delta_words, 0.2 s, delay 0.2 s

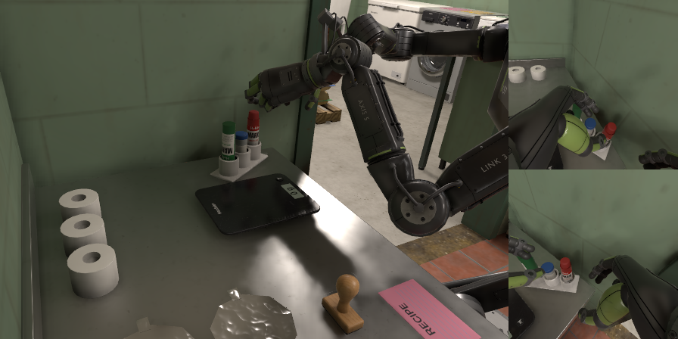R 121 309 952, -29 88 -38, -73 5 68, 55, tips 16 12 124, 24 82 125, 6 81 125, -10 40 66, -21 39 59. L 42 271 868, -19 67 72, 97 0 25, 38, tips 15 -20 124, 24 -74 125, 6 -73 125, -10 -41 65, -21 -40 59. Camera 457, 2 47 88, 100 -5 0

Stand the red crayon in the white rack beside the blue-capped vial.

R right 0 open 1t500500500i500500500r500500500l500500500 L right 6 up 11 near 4 tipaway 0 open 1t500500500i500500500r500500500l500500500
